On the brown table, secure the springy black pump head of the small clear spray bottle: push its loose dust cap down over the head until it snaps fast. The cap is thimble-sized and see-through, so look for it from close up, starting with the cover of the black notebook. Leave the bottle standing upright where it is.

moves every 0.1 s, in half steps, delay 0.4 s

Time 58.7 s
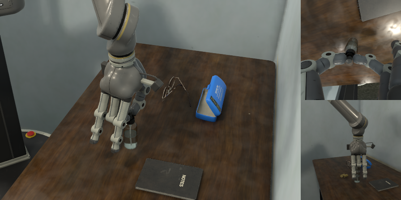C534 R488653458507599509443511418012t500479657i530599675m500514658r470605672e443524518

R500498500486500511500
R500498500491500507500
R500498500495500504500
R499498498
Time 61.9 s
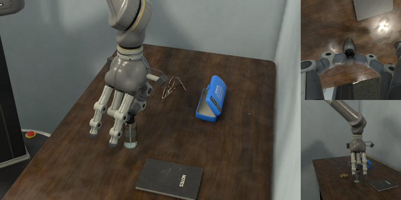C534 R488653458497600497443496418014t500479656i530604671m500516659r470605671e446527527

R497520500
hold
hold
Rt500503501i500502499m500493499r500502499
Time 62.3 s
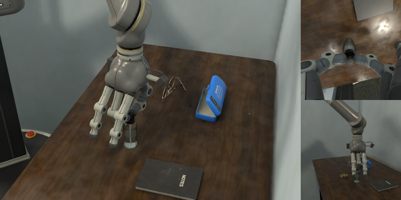C534 R488653458498600497443496418014t500479655i530604671m500516658r470605671e446527527

Rt500508499i500503498m500486495
Rt500513496i500501500m500478489r500500501
Rt500515495i500495503m500475487r500495503
Ri500492504r500492504
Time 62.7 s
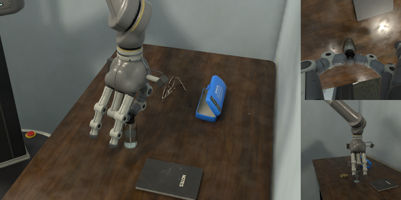C534 R488653458498600497443496418013t500479655i530604671m500516658r470605671e446527527

Ri500494503
Ri500495503r500494503
Ri500496502
hold
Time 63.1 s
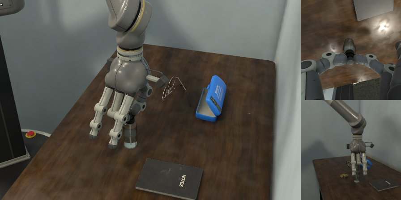C534 R488653458498600497443496418011t500480654i530603672m500515657r470603672e446527527

hold
hold
R497502500
R497490500
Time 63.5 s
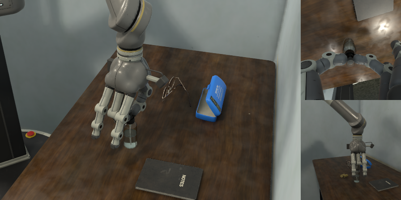C534 R488654458498600497443496418011t500480654i530597676m500515657r470596676e446527527

R499490498t500514494i500499500m500475486r500499500
hold
hold
hold
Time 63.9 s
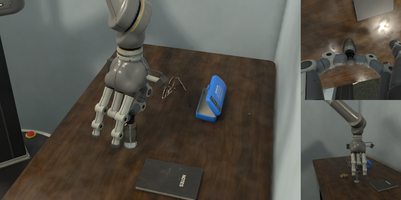C534 R488653458498600497443496418011t500480655i530596676m500515658r470596676e446527527

hold
Rt500513493m500477485r500499501
Rt500510495i500499501m500482489
Rt500507498m500486493
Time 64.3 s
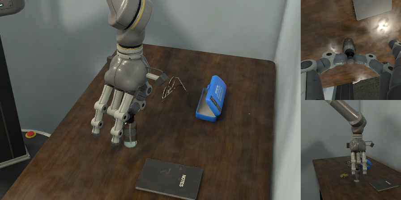C534 R488652458497600497443496418011t500480656i530594676m500515660r470595676e446526528

Rt500505498m500489494
Rt500504499m500491496
Rt500504498m500492496
Rt500503499m500493497
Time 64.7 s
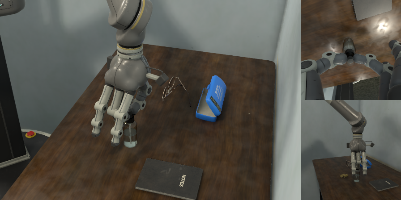C534 R488652458497600497443496418012t500480656i530594676m500515660r470594677e446526528

Ri500502499m500494497r500502499
Rt500502500i500505498m500496498r500505498
Ri500509495r500509495
R500496500t500502499i500511494r500511494
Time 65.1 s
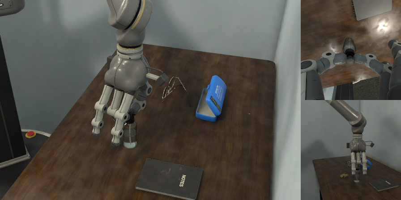C534 R488652458497600497443496418013t500479657i530594677m500515660r470594677e446526528

R500494500i500509495m500496498r500509495
R500494500i500507496r500507496
hold
hold
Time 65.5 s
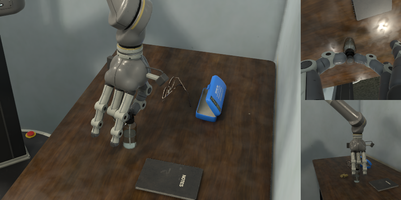C534 R488652458497600497443496418014t500478658i530600674m500516661r470600674e445526528

hold
R498504501i500502499r500502499
R498508501
R500508500
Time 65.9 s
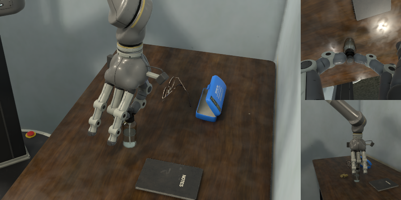C534 R488651458497600497443496418014t500478658i530608669m500516661r470608669e445525528

hold
R499500498
hold
hold
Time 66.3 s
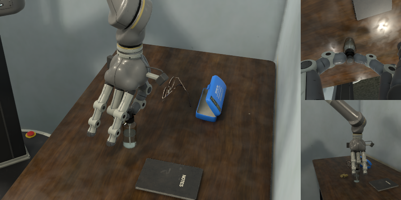C534 R488652458497600497443496418014t500478658i530610668m500516661r470610668e446526528

hold
Rt500501499m500498499
Rt500500499m500499500
Rt500498500m500501500
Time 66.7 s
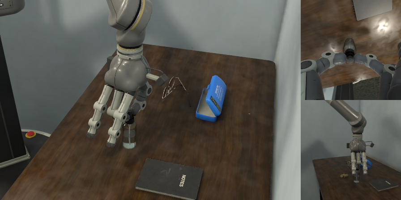C534 R488652458497600497443496418014t500478658i530610668m500516661r470610668e446526527

Rt500497500m500503500
Rt500496500m500504500
Rt500493500i500504497m500510500r500504497
Rt500489500i500509494m500514499r500509494
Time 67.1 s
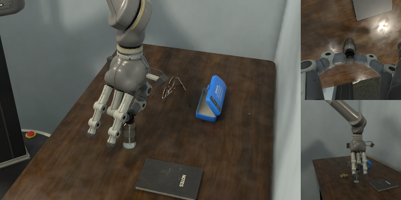C534 R488652458497600497443496418016t500477658i530610668m500517661r470610668e446526527

Rt500492500i500511492r500511492
Rt500495501i500508493r500508493
Rt500498500i500505496m500502500r500505496
Ri500504496r500504496
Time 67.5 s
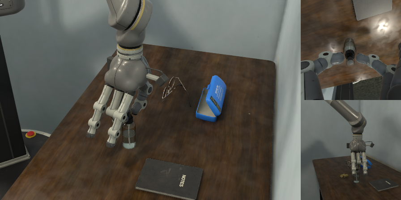C534 R488652458497600497443496418032t500470658i530615665m500526661r470615665e446526527

hold
R500496500i500505496
R500490500r500505496
R500478500502500499500i500503497
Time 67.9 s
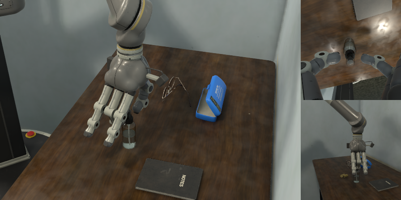C534 R488652458497600497443496418043t500465657i530621661m500532660r470621660e446526527

R500464500503500498500r500503497
R500452500503500498500
R498446501503500498500
R500450500503500498500
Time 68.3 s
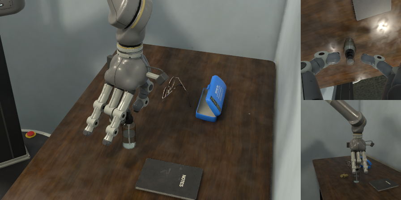C534 R488650458498600497443496418044t500465657i530624657m500532660r470624657e445524528

R500464500
R499482498503500500500
R500494500
hold
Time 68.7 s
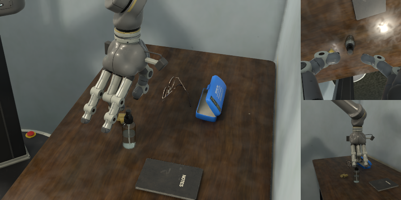C534 R488639458500600499443499418044t500465657i530625657m500532660r470625657e441517528

hold
Rt500500501
Rt500494508m500507507
Rt500476518m500525517
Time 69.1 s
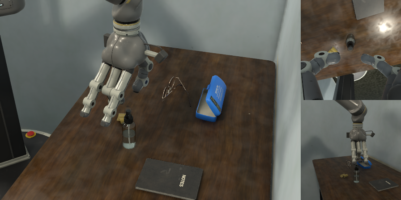C534 R488637458500600500443500418044t500465657i530625657m500532660r470625657e440516527

Rt500459519m500544518
Rt500455511m500547509
hold
Rt500483498m500514498
Rt500491497
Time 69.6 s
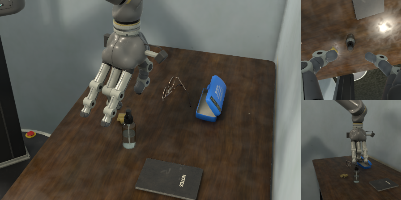C534 R488637458500600500443500418093t500443675i530625657m500559677r470625657e440516527

Rt500495498m500501500
Rt500501499m500495500
Rt500504499
Rm500495500
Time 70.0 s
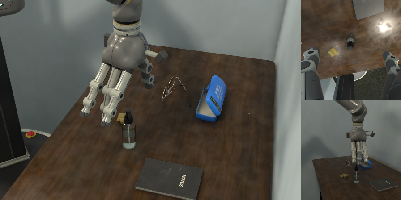C534 R488637458500600500443500418152t500411677i530625657m500590678r470625657e440516527

Rt500504500m500496500
Rt500504500m500495500
Rt500504500m500496500
Rt500503500m500496500
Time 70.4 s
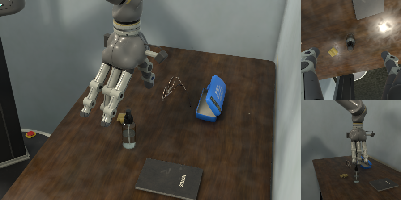C534 R488637458500600500443500418149t500413676i530625657m500585678r470625657e440516527

Rt500503500m500496500
Rt500503500m500496500
Rt500503500m500496500
Rt500503500m500496500
Rt500503500m500496500
Rt500503500m500496500
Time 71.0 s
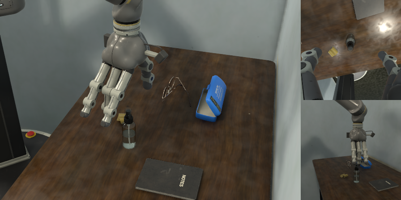C534 R488637458500600500443500418134t500419676i530625657m500577679r470625657e440516527

Rt500503500m500496500
Rt500503500m500496500
Rt500503500m500496500
Rt500503500m500496500
Rt500503499m500496500
Rt500504499m500496500
